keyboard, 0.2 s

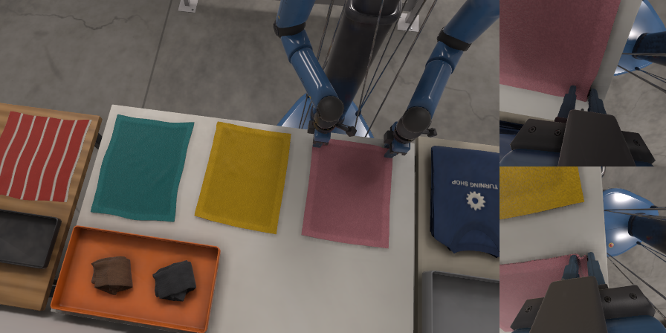R 220 1184 488, -1 100 -3, 14 3 99, 20. L 465 1184 451, -1 100 -4, 14 4 99, 26. Base. Camera 2039, -1 95 32, 100 1 0

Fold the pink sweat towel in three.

R> a1 f1 s4 x3 L> a1 s4 x3
